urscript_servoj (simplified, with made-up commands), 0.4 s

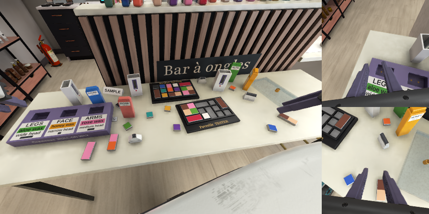R joints 50 128 -76 101 -46 50 -54, 271 -614 64, 43 12 -90, 25 -97 -1, 41. L joints 102 64 -99 107 -117 69 60, 591 353 117, 60 12 -79, 20 -98 0, 35. Torso joints 263. Base. Camera 143 -28 430, 62 -24 -74, -35 -94 0
right: servoj([0.8673, 2.2276, -1.3195, 1.7687, -0.8114, 0.8758, -0.9381])
right: rq_move(173)
left: servoj([1.7796, 1.1121, -1.7215, 1.8661, -2.0345, 1.2110, 1.0474])
left: rq_move(185)
set_torso([0.263])
set_base([0.000, 0.000, 0.0000])

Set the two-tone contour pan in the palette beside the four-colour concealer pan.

right: servoj([0.9069, 2.1886, -1.3786, 1.6212, -0.7964, 0.9777, -1.1171])
left: servoj([1.7796, 1.1115, -1.7218, 1.8659, -2.0354, 1.2114, 1.0481])
